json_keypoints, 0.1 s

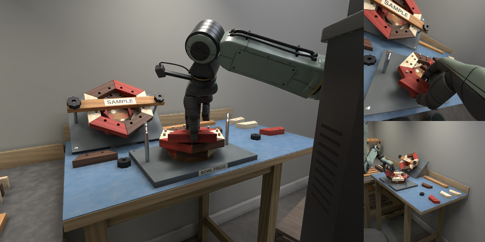R 213 315 120, 0 0 -100, 99 14 0, 38, tips 19 27 149, 31 84 150, 8 84 150, -13 52 67. Base. Camera -355 251 281, 96 17 -22, 17 -99 -1
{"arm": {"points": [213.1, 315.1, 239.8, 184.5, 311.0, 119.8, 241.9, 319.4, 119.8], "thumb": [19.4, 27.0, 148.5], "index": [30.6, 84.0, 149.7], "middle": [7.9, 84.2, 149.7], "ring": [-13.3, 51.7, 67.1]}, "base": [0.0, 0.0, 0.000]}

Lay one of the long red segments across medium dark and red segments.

{"arm": {"points": [213.1, 315.0, 232.4, 191.7, 312.0, 112.4, 234.6, 318.2, 112.4], "thumb": [23.7, 67.5, 134.5], "index": [28.9, 62.6, 143.7], "middle": [7.1, 63.7, 141.8], "ring": [-13.3, 51.8, 67.0]}}
